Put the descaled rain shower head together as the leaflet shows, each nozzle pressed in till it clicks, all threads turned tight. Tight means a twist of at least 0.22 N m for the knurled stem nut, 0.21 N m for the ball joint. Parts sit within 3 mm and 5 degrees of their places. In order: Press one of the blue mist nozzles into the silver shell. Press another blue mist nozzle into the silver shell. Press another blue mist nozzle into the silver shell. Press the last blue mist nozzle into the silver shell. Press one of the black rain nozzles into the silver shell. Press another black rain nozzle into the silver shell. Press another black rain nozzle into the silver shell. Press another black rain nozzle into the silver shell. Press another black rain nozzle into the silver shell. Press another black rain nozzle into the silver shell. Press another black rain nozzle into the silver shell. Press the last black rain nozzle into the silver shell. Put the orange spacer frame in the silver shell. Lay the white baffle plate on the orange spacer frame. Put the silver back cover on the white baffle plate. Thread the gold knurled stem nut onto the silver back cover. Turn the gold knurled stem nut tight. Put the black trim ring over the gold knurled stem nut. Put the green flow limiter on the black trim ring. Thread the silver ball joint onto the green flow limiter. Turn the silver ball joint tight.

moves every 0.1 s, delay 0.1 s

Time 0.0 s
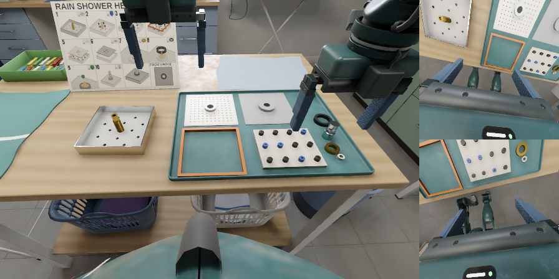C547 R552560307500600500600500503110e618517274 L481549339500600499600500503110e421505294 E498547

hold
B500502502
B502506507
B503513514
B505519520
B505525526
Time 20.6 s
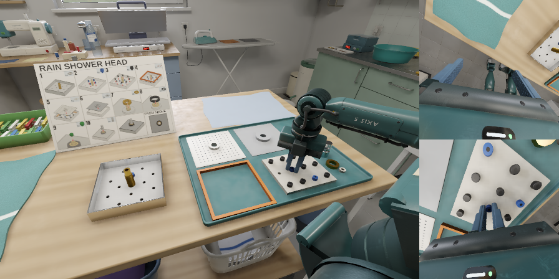C536 R562609352500600500586500449013e612549297 L386553282500600500583500556110e378516209 E465536

R500478500
R500463500
R496454499
R480461497500501500500
R462476496
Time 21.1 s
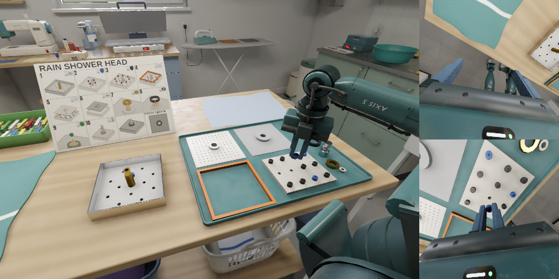C536 R561593352500600500586500449013e612549297 L386553282500600500583500556110e378516209 E465536

R449490495
R444498495500501500500
R442501494
R441501494500501501500e468479532
R440500493500501501500e462479533
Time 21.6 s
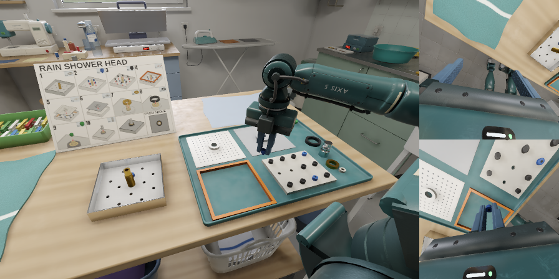C536 R535589349501600500585500447013e601542312 L386553282500600500583500556110e378516209 E465536

R442499494e460481530
R441501493500501501500e457484528
R442501494
R442500494500501501500
R442500493500501501500
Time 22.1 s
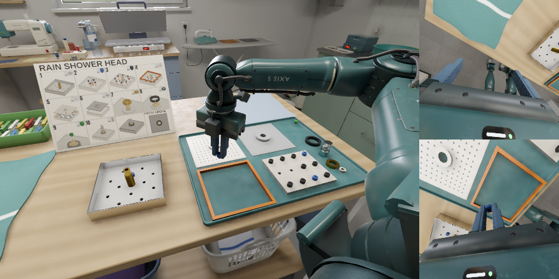C536 R504589346501600500584500446013e579532328 L386553282500600500583500556110e378516209 E465536

R442500493500502501500
R442500494
R442500494e444493507
R443500493500501500500e444495503
R443501493e444498499
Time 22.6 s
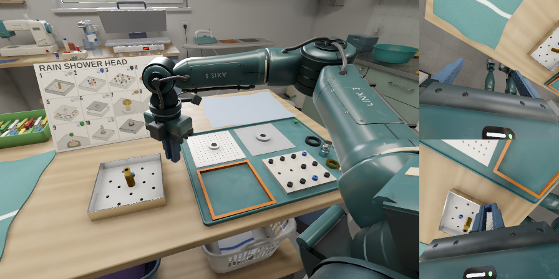C536 R474589343501600500583500444013e550528335 L386553282500600500583500556110e378516209 E465536

R442501493500501501500e444500495 L500500500
R443500494500501501500
R445501494
R452510494501501500500
R463519496501501501500
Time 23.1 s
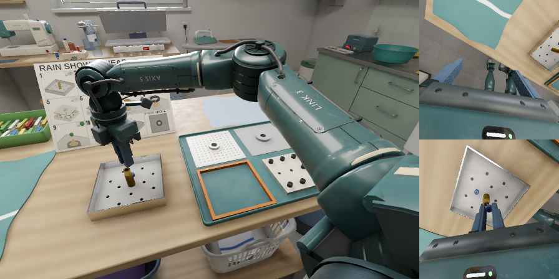C536 R445590341501600500581499442013e520529332 L386553282500600500583500556110e378516209 E465536

R480527499
R494529501
R500524501
R501515501
R500508500
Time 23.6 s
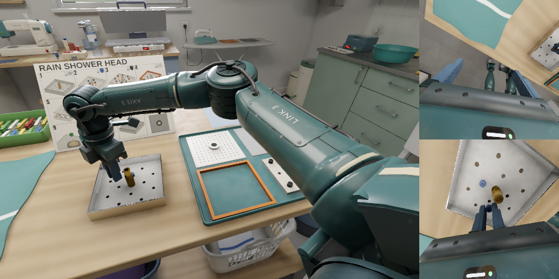C536 R437602340500600501581501441013e510536329 L386553282500600500583500556110e378516209 E465536

hold
hold
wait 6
R500505500
R500511500
R500514500
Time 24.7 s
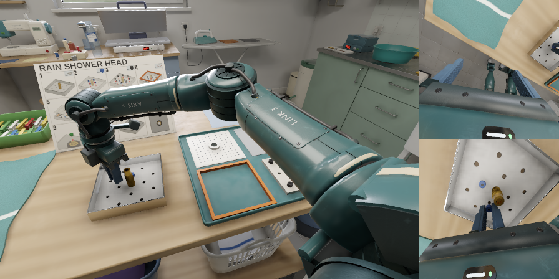C536 R437604340500600501581501442013e510537329 L386553282500600500583500556110e378516209 E465536

R500512500
R500511499
R500510500
R501512500
R501513500
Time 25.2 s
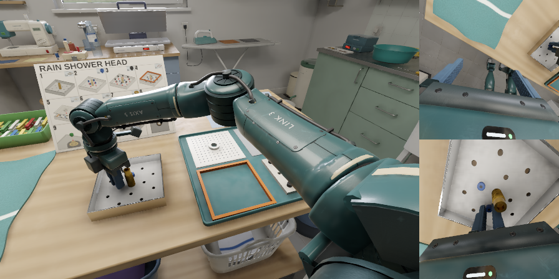C536 R437609340500600501581501441013e509540330 L386553282500600500583500556110e378516210 E465536

R501512500
R501508500
R501503500
R500498500
R500497500
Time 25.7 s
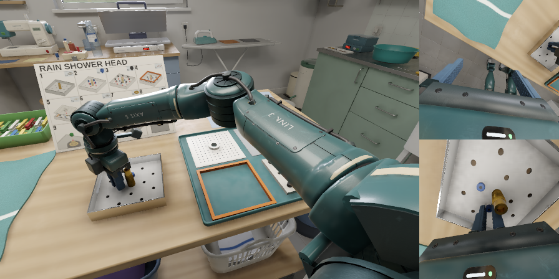C536 R437610340500600501581501442013e509540329 L386553282500600500583500556110e378516209 E465536

hold
hold
hold
hold
R500500500
hold
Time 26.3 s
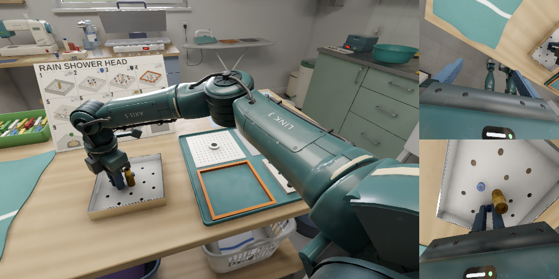C536 R438610340500600501581500442013e509540329 L386553282500600500583500556110e378516209 E465536

hold
hold
R500500500
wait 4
R500500500500500500510
R500500500500500500509
hold
hold
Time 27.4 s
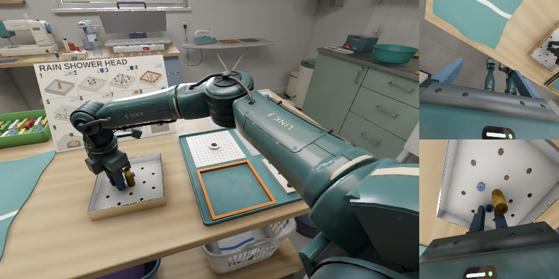C536 R437610340500600501581501442022e509540329 L386553282500600500583500556110e378516209 E465536

R500494500
R500484500
R500470500
R501458500
R512460500500500499504
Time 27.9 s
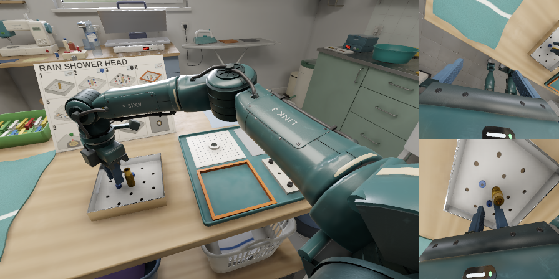C536 R437601340500600501581501441022e510537329 L386553282500600500583500556110e378516209 E465536

R532474501
R548490503500499500500
R555497504
R556500503500499500500
R556500502500499499500
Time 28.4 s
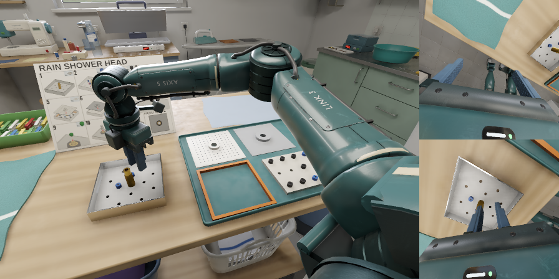C536 R457592340500600501582501442026e528530334 L386553282500600500583500556110e378516209 E465536

R557500503e555497502
R556500503499499499500e554498498
R557501503e556500494
R557501502500499500500e554506491
R556500502500499500500e554509487
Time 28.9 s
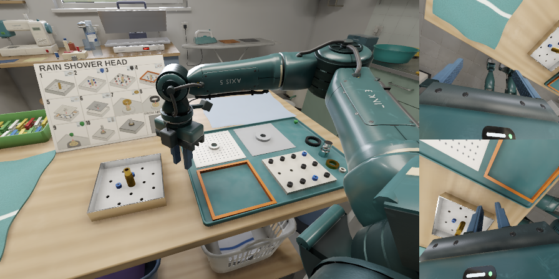C536 R486592341500600501583501444026e557529335 L386553282500600500583500556110e378516209 E465536

R557500503500499499500e553510483
R557500503500499499500e553510478
R557500503500499499500
R557500502
R557500502499499499500
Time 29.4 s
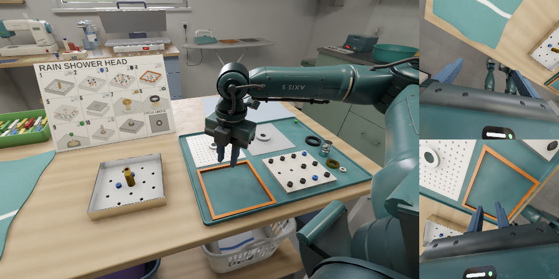C536 R515592341500600501584501445026e585534325 L386553282500600500583500556110e378516209 E465536

R556500502
R557500502500499499500
R557500502
R557499502500499499500
R556499503
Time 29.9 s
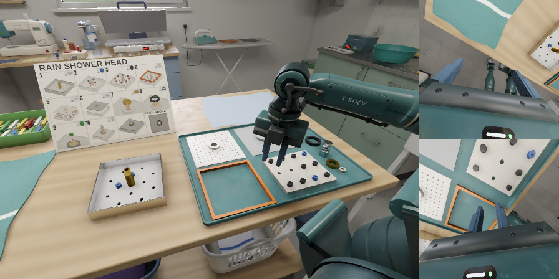C536 R544592342499600500585501447026e606545306 L386553282500600500583500556110e378516209 E465536

R556500503500499500500e519521462
R554503502500499500500
R550508501
R540515501499499499500e509504475
R525521501e507497482
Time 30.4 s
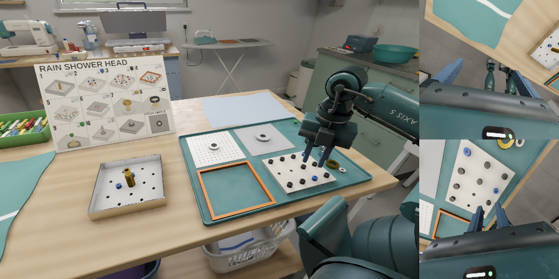C536 R571594342499600500586501448026e616555286 L386554282500600500583500556110e378516209 E465536

R512522501e504497490
R505517501
R501510501
hold
R499501500
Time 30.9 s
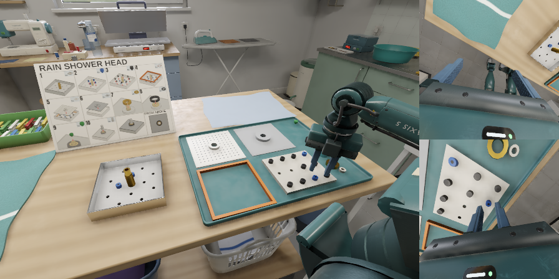C536 R576602342499600500586500449026e618554281 L386553282500600500583500556110e378516209 E465536

hold
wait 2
R499509500
R499517499
R500518499
R500513500
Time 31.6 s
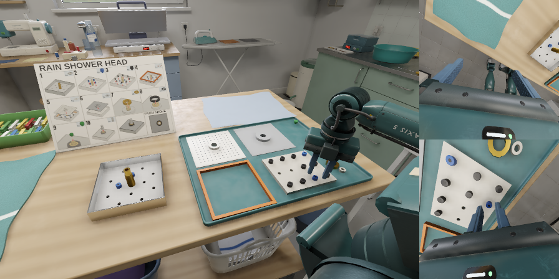C536 R576606342499600500586500449026e618554281 L386553282500600500583500556110e378516209 E465536

R500507500501500500500
hold
hold
R500500500500500500474
hold
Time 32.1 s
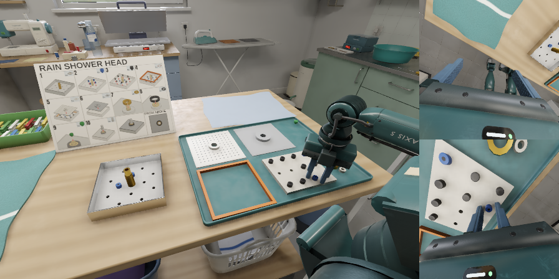C536 R576609342499600501586501449026e618553281 L386553282500600500583500556110e378516209 E465536

hold
hold
hold
hold
R500498500
R500490500
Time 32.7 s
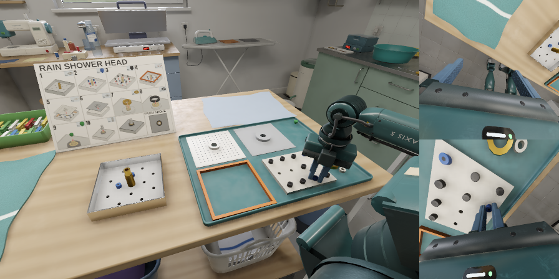C536 R576610342499600501586501449013e618553281 L386553282500600500583500556110e378516209 E465536

R499479500e499502502
R493465500e497502508
R486458499e496499513
R471463497e493494522
R456474496499499500500
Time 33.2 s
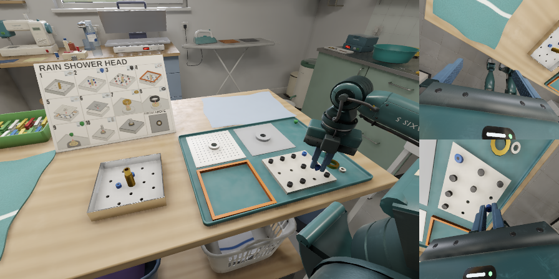C536 R573596342499600501586501449013e617554283 L386553282500600500583500556110e378516209 E465536

R447487496
R443496496500498500500
R443500496
R442501495
R442501495500499501500
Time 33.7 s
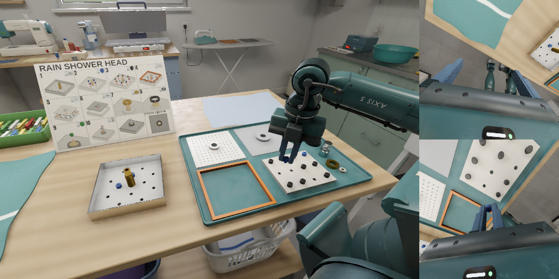C536 R547589340501600501587500451013e609546302 L386553282500600500583500556110e378516209 E465536

R442501495
R443500496500499501500
R442500495500498501500e456482535
R442500495e452482532
R443500496e449484528
